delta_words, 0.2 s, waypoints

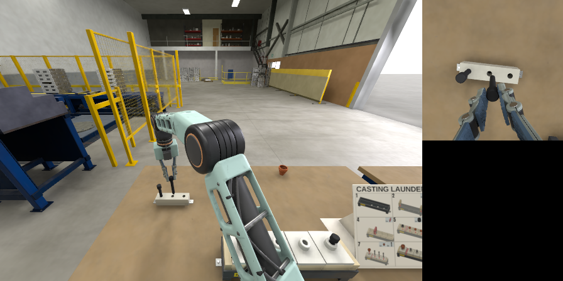R -195 466 523, 0 100 1, 93 0 37, 20. Base. Camera 654, 0 46 89, 100 0 0

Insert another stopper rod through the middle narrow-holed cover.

R right 36 up 29 near 20 tipaway 0 close 8 B500500500
